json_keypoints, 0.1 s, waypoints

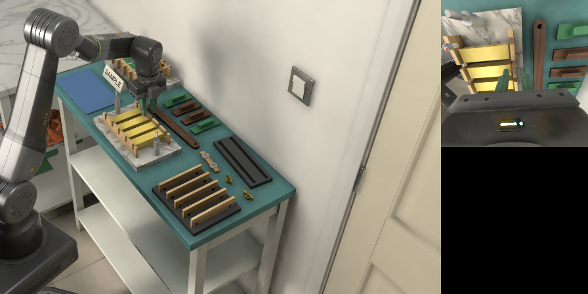R 616 7 75, 0 0 -100, 96 -29 0, 24. Base. Camera -471 -981 1234, 63 40 -66, 59 -80 7
{"arm": {"points": [616.4, 7.5, 195.4, 595.1, 13.6, 75.4, 637.2, 1.0, 75.3]}, "base": [0.0, 0.0, 0.000]}

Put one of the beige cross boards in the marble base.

{"arm": {"points": [612.5, -0.1, 207.2, 591.3, 6.3, 87.2, 633.4, -6.3, 87.1]}, "base": [0.4, 0.4, 0.000]}
